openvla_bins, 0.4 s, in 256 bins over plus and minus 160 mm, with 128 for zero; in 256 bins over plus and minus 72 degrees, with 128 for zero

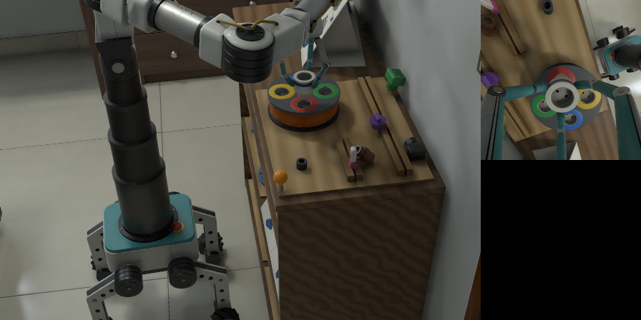R 169 -208 1829, 4 76 65, -70 -45 56, 51, tips 0 -30 198, 29 17 199, -28 16 199. Base. Camera 1174, -5 -76 -64

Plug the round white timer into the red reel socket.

128 129 128 128 128 128 52 128 128 128 128 128 128 128 128 128 128 128 128
